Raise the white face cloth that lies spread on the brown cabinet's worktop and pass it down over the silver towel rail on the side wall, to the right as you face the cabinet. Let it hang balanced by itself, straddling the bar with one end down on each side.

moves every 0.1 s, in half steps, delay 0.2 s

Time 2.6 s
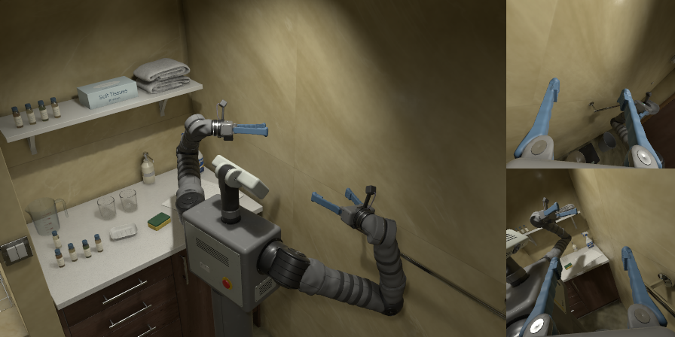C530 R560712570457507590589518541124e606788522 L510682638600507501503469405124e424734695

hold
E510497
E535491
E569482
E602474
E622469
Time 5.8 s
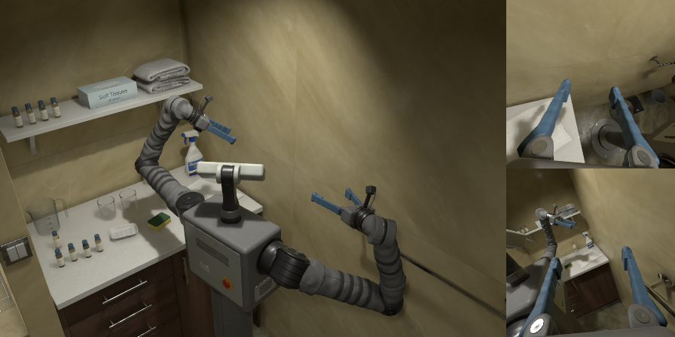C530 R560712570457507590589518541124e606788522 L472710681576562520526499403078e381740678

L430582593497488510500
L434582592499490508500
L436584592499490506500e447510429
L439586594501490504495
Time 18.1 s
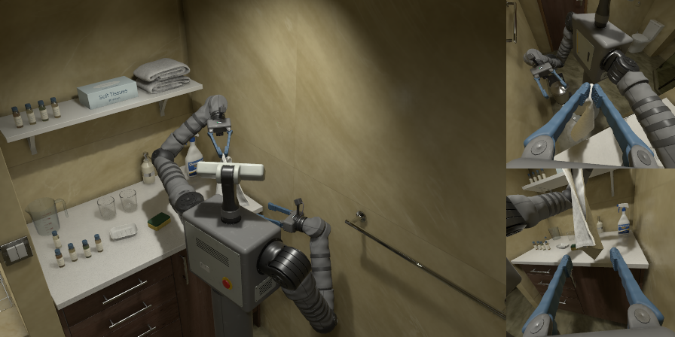C530 R505777639420507559559500580080e557832542 L466720658513553416401500485004e397738688

hold
hold
hold
hold
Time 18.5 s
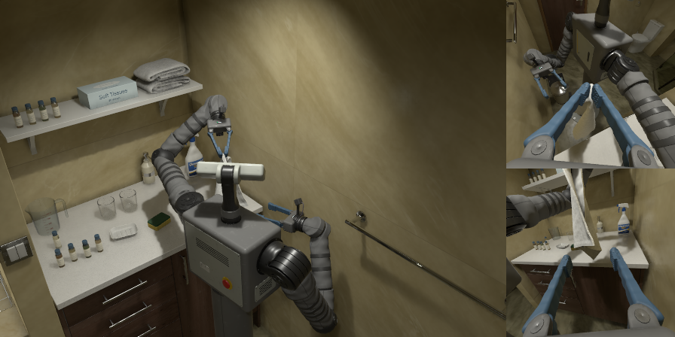C530 R505777639420507559559500581080e557832542 L466720658513553416401500485004e397738688

hold
hold
hold
hold
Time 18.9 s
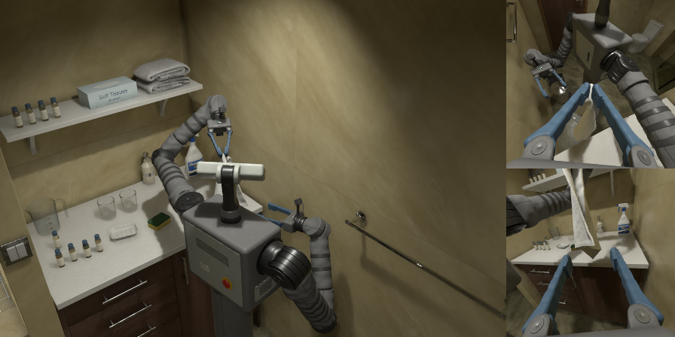C530 R505777639420507559559500581080e557832542 L466720658513553416401500485004e397738688

hold
hold
hold
hold
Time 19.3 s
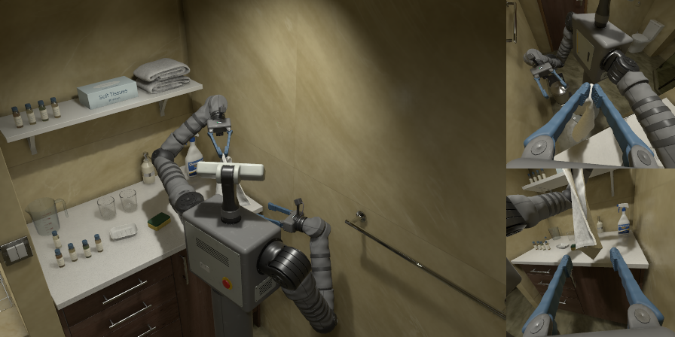C530 R505777639420507559559500580080e557832542 L466720658513553416401500485004e397738688

hold
hold
hold
hold
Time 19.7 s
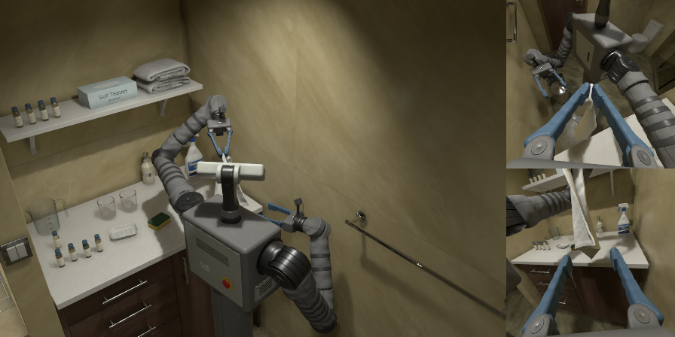C530 R505777639420507559559500580080e557832542 L466720658513553416401500485004e397738688

hold
hold
hold
hold
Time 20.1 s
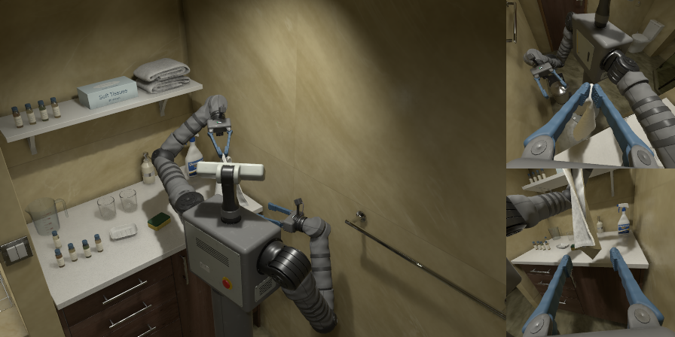C530 R505777639420507559559500580080e557832542 L466720658513553416401500485004e397738688

hold
hold
R482500517500496500500
R463500536500490500500
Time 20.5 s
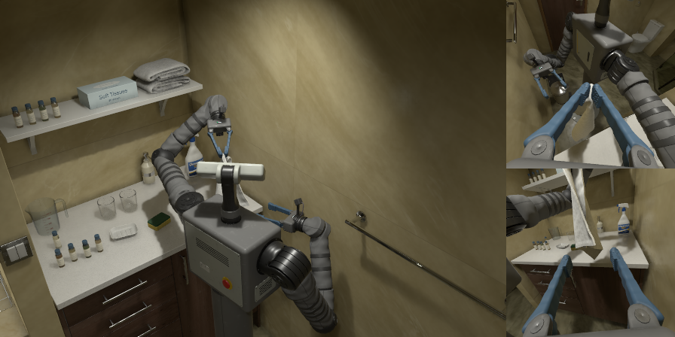C530 R505777639420507559559500580080e557832542 L466720658513553416401500485004e397738688

R439502555500486500500e479488568
R425502565500486500500e469486577
R416504565500488500500e460486574
R418504560500492500465e459488565
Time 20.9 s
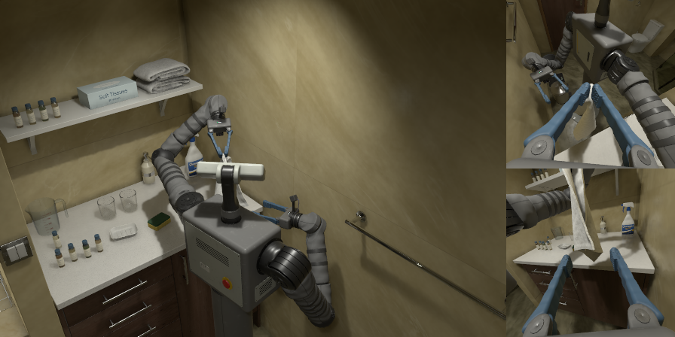C530 R498777645416507555555500584080e556831547 L466720658513553416401500485004e397738688

R428504549e462492548
R443504537e466494533
R465504521e479498519
Re489500508
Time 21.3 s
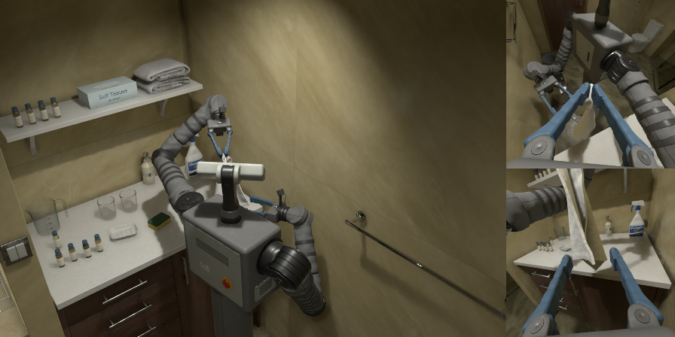C530 R485778655414507550550500586071e549829559 L466720658513553416401500485004e397738688

hold
R500500500500500500470
hold
hold
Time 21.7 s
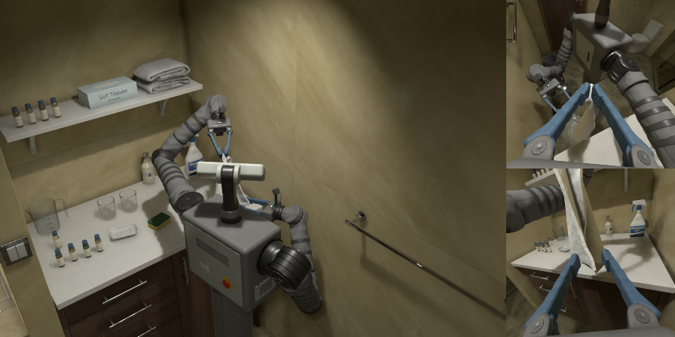C530 R482778657414507550551500586040e546828561 L466720658513553416401500485004e397738688

hold
R500500500500500500485
hold
hold
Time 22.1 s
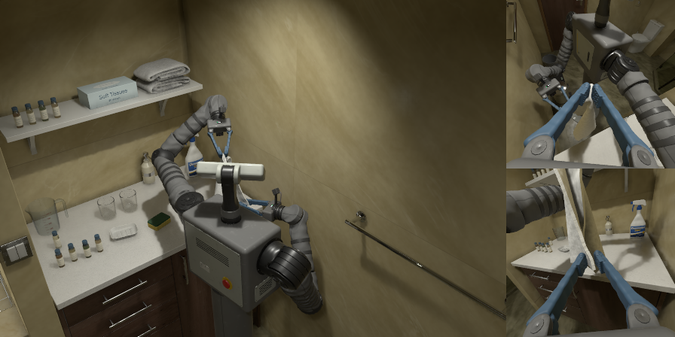C530 R482778657414507550550500586010e546828561 L466720658513553416401500485004e397738688

hold
hold
hold
hold
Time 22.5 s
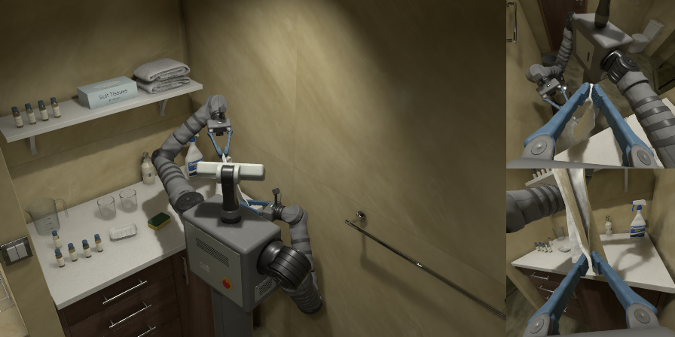C530 R482778657414507550550500586002e546828561 L466720658513553416401500485004e397738688

hold
hold
hold
hold
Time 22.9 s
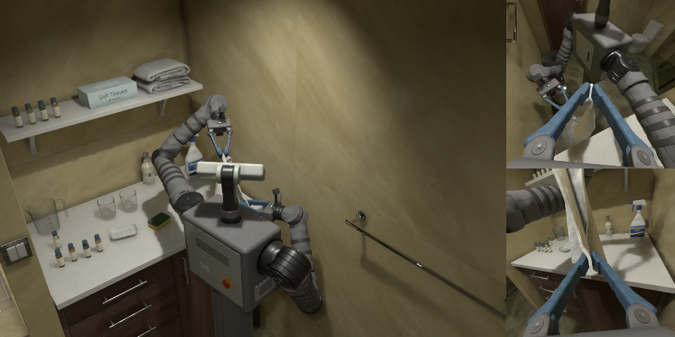C530 R482778657414507550550500586002e546828561 L466720658513553416401500485004e397738688

hold
hold
hold
hold
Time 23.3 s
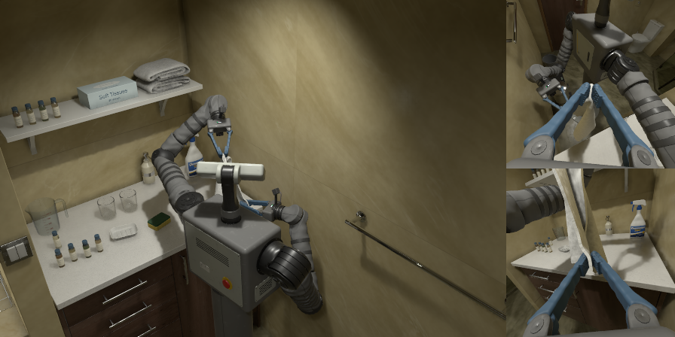C530 R482778657414507550550500586002e546828561 L466720658513553416401500485004e397738688

hold
hold
hold
hold
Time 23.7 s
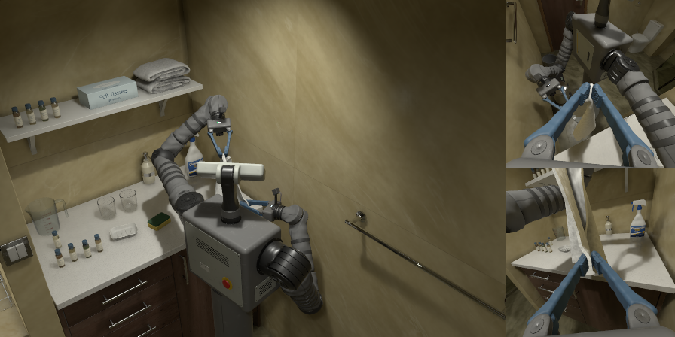C530 R482778657414507550550500586002e546828561 L466720658513553416401500485004e397738688

hold
hold
hold
hold
hold
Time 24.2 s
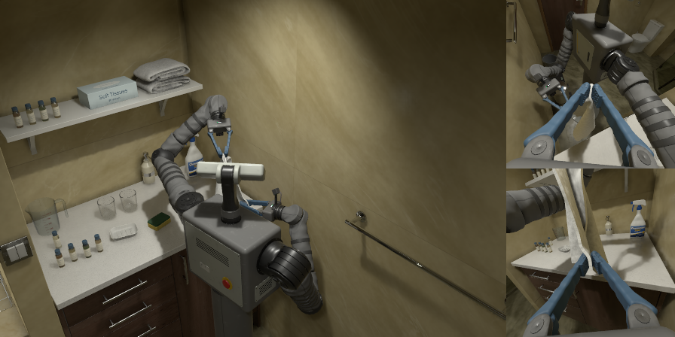C530 R482778657414507550550500586002e546828561 L466720658513553416401500485004e397738688

hold
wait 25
E494498
E475494
E445487
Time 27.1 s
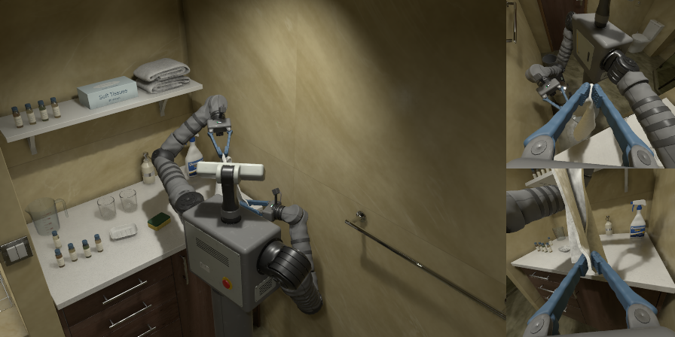C530 R482778657414507550550500586002e546828561 L466720658513553416401500485004e397738688

E411480
E380473
E357467
E345465
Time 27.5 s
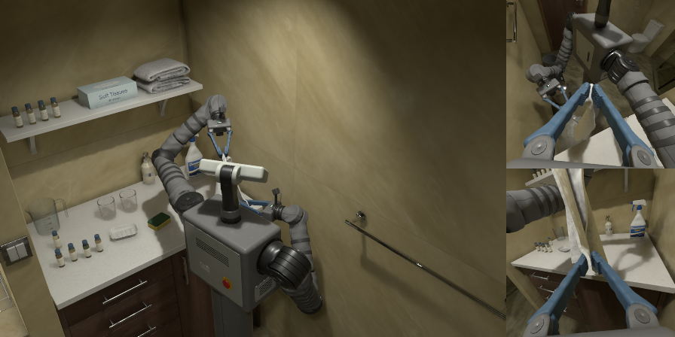C530 R482778657414507550550500586002e546828561 L466720658513553416401500485004e397738688

E346465
E360468
E384473
E417481
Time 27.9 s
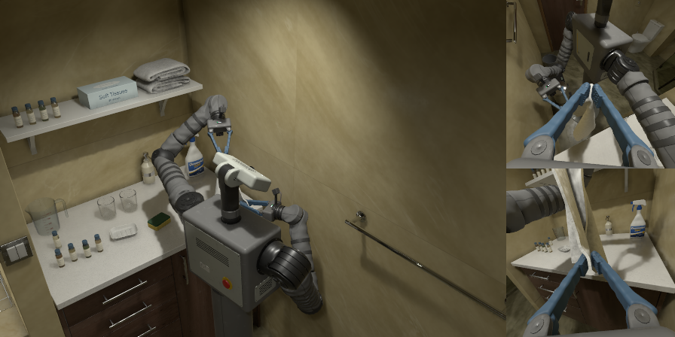C530 R482778657414507550550500586002e546828561 L466720658513553416401500485004e397738688

hold
hold
hold
hold
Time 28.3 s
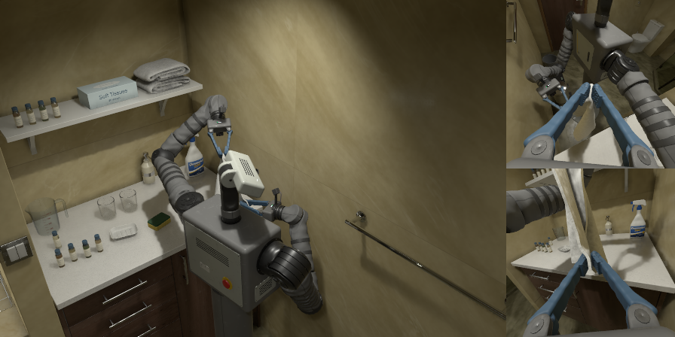C530 R482778657414507550550500586002e546828561 L466720658513553416401500485004e397738688

hold
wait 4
R514478491502504500500 L509482496508496502500
R528456481502510500500 L520464492516492503500
R553430464502516502500e520498492 L536444485523486505500
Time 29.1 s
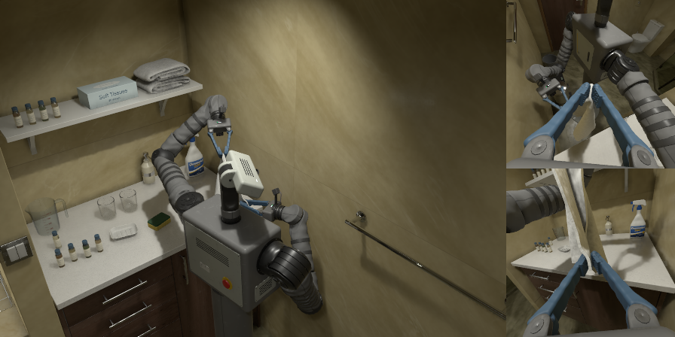C530 R482778657414507550550500586002e546828561 L466720658513553416401500485004e397738688

R568418451502520502500e529496490 L549434480527482506500
R582414440502520502500e540494486 L558434475525478505500
R588416433502518502500 L565438471523476505500
R593424428502516502500 L568448467518472504500
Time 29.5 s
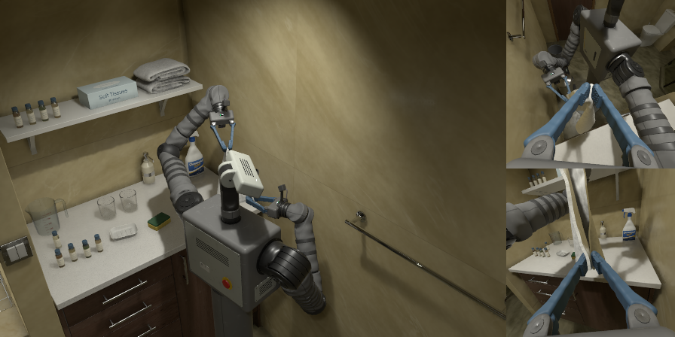C530 R491767651419506558558500581002e549828560 L472711655517564425403500478004e404732690

R594432424500516500500 L571458466514472503500e545450499
R598440420498516498500 L573466462510470502500
R597444416498514498500e572474470 L576474461508470502500
R600450415498512498500e572472466 L578480457504468501500
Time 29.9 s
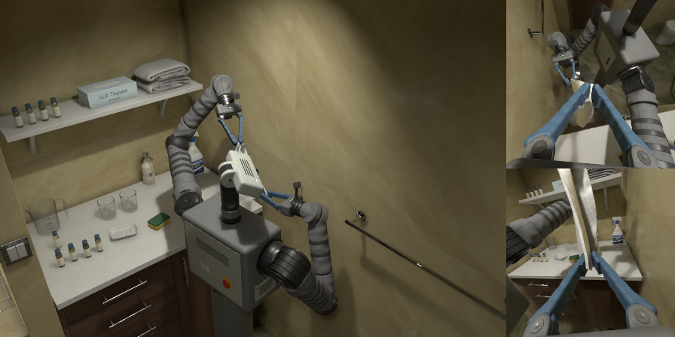C530 R506755639425505566566500575002e559825557 L483703650526572436407500463004e414722691

R598454412496510497500e571470462 L579486455502468500500
R600456411495512495500e575464456 L579490453498468498500
R599458408495512495500 L582494452496468497500
R599460406495512495500 L582498452495468495500
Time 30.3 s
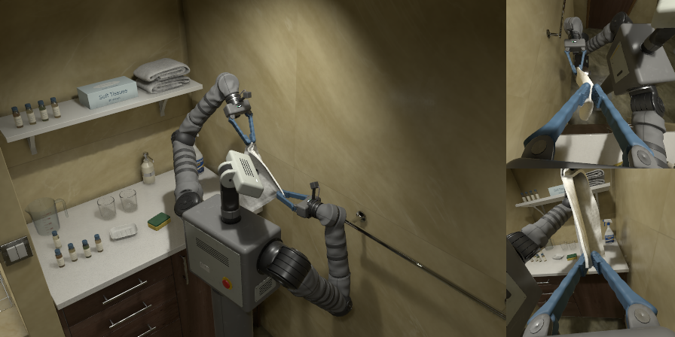C530 R523746624431507572572500570002e572821551 L497700642535574443415500448004e421716690

R597460406495512495500e572456439 L582500448493468494500
R598460404493512494500e568452437 L583502446493470492500
R596460404493514494500e565448436 L581502443493470492500
R594458401493516494500e564444430 L582502442493470492500
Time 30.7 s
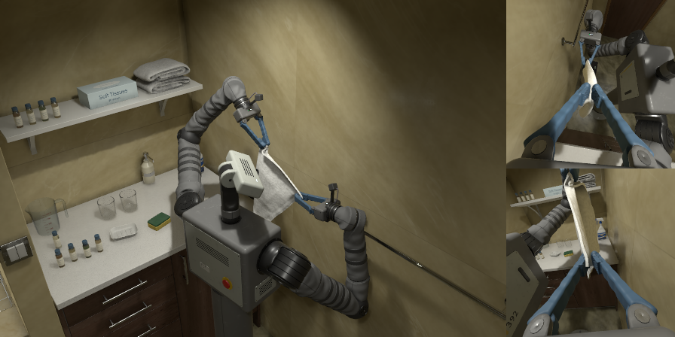C530 R539739609437512577577500564002e584814542 L510699634546572449426500433004e428714690

R592456401491518494500e561440423 L580500439494468491500
R590450400491520494500e560432419 L579498437492470490500
R586448400491522494500e555426413 L579494435492470490500
R584442399491524494500e550422408 L576492432494472491500
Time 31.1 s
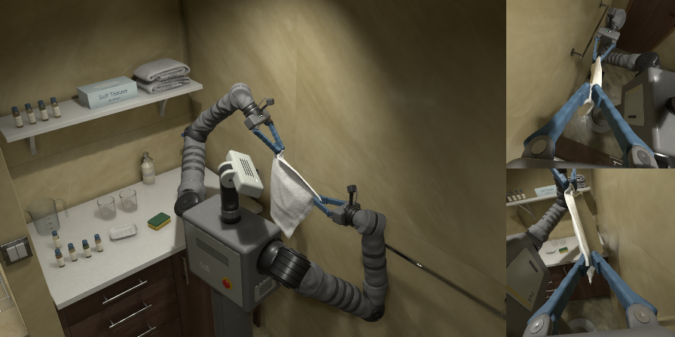C530 R555732592445517582583500556002e595805531 L524699624558569456438501421004e435711689

R581440398491526496500e543418403 L576488432494472489500
R578434400491530496500e536412397 L572486429496474489500
R574430401491532496500e527408391 L572482429496474489500
R574428401491536496500e516404387 L570478427496476489500
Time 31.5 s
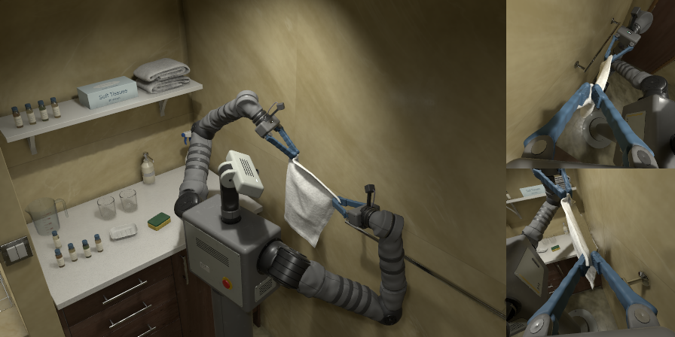C530 R569723575458524587590500544002e604792516 L537698612568564463452500412004e444705686

R572424401491538496500 L571474427496476489500
R572422403492540498500 L570472427496478489500
R573420405492542498500 L570470427498478489500
R575418407494544499500 L574466428498480489500
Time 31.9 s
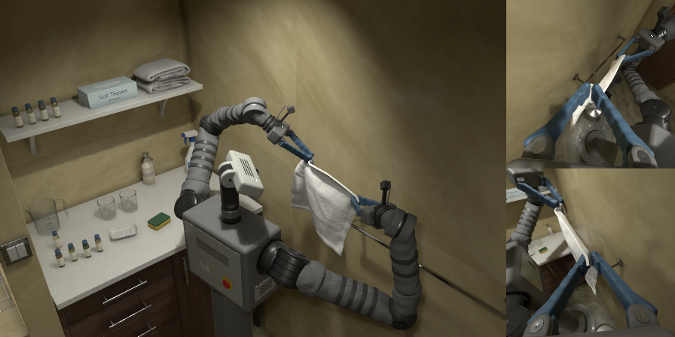C530 R581711559476530592597500525002e607776497 L549694600575559471464500407004e454696679

R578418412494546499500 L578462429498480491500
R585418418496548499500 L586460432498484491500
R595422426498550500500 L597460439498486491500
R609430439502548500500 L611464450500490490500
